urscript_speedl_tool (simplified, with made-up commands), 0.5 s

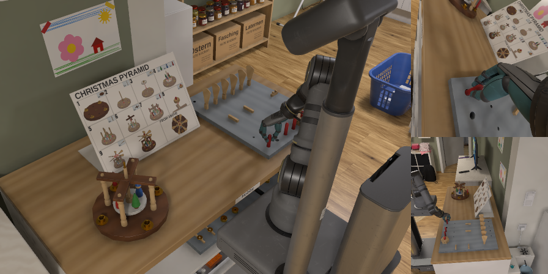R 238 916 1126, 0 100 0, -100 0 10, 6, tips 12 28 105, 21 47 105, 5 48 105. Base. Camera 971, 1 63 78, 100 -1 0

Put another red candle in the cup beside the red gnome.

speedl(in_tool([-0.002, -0.001, -0.031, 0.00, 0.00, 0.00]), a=5)
rq_move(255)
set_thumb([0.002, 0.011, -0.004])
set_index([-0.001, -0.007, -0.002])
set_middle([0.000, -0.005, -0.003])
set_base([0.000, 0.000, 0.000])
